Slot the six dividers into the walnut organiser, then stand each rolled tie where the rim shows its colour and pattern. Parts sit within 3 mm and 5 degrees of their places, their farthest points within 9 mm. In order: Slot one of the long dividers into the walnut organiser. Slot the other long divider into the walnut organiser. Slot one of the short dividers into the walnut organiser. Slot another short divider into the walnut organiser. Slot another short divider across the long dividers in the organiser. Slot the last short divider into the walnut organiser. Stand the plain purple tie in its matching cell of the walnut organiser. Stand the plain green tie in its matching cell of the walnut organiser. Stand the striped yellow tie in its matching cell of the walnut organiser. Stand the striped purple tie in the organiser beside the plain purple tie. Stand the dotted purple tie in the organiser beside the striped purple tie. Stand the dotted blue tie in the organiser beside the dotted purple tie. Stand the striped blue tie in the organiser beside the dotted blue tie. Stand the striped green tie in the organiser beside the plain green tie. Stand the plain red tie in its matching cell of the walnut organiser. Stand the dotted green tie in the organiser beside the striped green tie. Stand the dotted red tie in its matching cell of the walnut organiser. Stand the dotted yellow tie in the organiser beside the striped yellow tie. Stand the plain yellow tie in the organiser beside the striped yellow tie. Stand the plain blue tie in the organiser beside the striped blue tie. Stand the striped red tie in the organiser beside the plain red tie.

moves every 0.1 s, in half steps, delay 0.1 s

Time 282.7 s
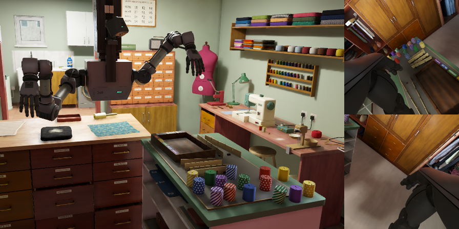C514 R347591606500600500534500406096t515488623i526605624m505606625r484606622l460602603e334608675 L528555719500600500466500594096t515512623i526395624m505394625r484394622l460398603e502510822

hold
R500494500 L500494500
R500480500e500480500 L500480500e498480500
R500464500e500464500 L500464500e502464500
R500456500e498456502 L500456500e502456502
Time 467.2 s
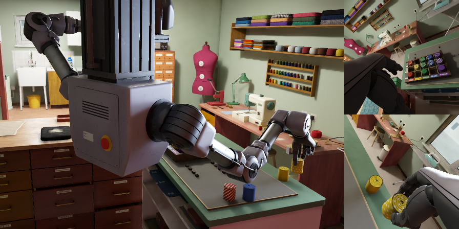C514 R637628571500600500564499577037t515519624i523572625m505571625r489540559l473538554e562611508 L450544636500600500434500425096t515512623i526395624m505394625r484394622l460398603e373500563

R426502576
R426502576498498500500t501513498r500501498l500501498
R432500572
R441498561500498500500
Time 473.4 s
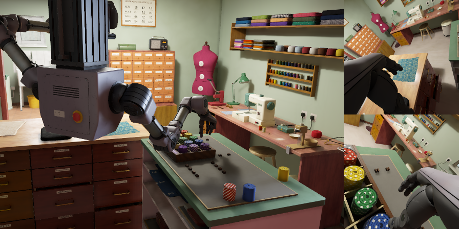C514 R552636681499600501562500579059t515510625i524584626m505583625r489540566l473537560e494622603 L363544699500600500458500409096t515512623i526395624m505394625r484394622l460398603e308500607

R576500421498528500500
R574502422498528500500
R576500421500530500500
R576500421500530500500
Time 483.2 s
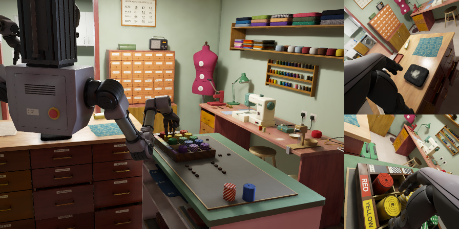C514 R500638692505600499538499593059t515509624i524584626m505584625r489540565l473538559e469634606 L297544689500600500483500402096t515512623i526395624m505394625r484394622l460398603e269500586

R605494479500512502500
R607498479502514502500
R607500479502514502500
R604500477502514502500
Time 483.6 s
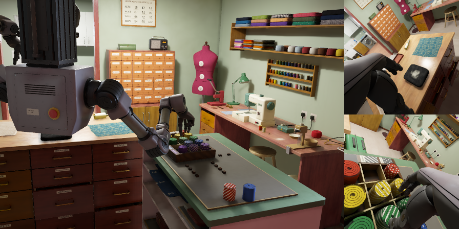C514 R523636688503600498547500588059t515509624i524584626m505584625r489540566l473538560e487626599 L297544689500600500483500402096t515512623i526395624m505394625r484394622l460398603e269500586

R605500479502514502500
R607498479502516500500
R607498479502514500500
R603498481502512502500
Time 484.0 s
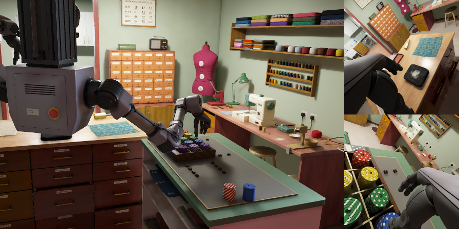C514 R545636683502600499556500583059t515509624i524584626m505584625r489540566l473538560e499618595 L297544689500600500483500402096t515512623i526395624m505394625r484394622l460398603e269500586

R603500479500512502500
R587500483500510500500
R567500486500508498500
R536500495
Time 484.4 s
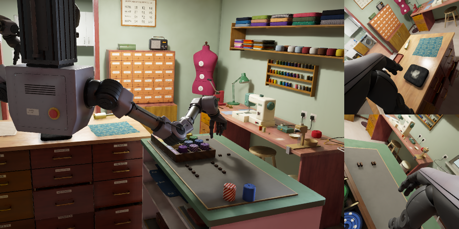C514 R566635679500600499562501578059t515509624i524584626m505584625r489540566l473538560e505609597 L297544689500600500483500402096t515512623i526395624m505394625r484394622l460398603e269500586

R514500499
hold
hold
hold
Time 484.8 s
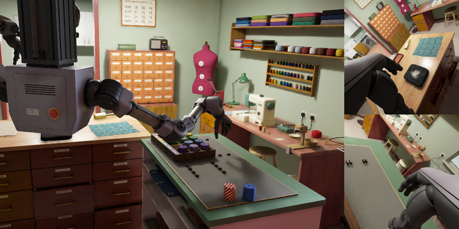C514 R571635678501600499564500577059t515509624i524584626m505584625r489540566l473538560e505607599 L297544689500600500483500402096t515512623i526395624m505394625r484394622l460398603e269500586

hold
B498500496
B494501486
B488503472
B482505457
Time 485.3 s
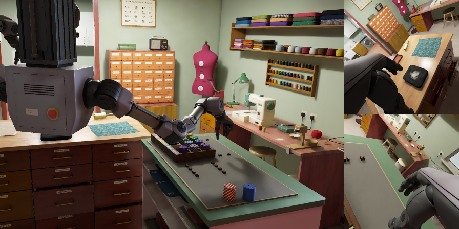C514 R573635672501600499566500575059t515509624i524584626m505584625r489540566l473538560e505608596 L300544690500600500480500402096t515512623i526395624m505394625r484394622l460398603e269500587

B477506444
B473507435
B471508430
B469509426
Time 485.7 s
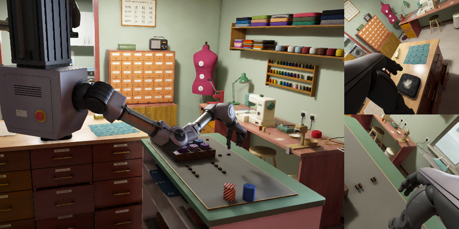C514 R583635630501600499577500563059t515509624i524584626m505584625r489540566l473538560e504607568 L316544692500600500464500407096t515512623i526395624m505394625r484394622l460398603e269499595

B469509424
B470509428
B473508434
B477507445
